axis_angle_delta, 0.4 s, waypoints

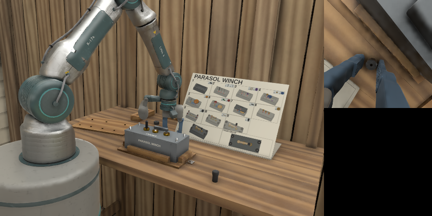R 514 -43 14, 0 0 -100, -67 74 -1, 36. Base. Camera -322 -802 465, 70 66 -27, 70 -72 4

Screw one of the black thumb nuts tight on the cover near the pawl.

position: 0.0 -0.1 -0.2; rotation: 0.95 -0.30 -0.04 0.5; gripper: 2.0
base: 0.0 0.1 0.0
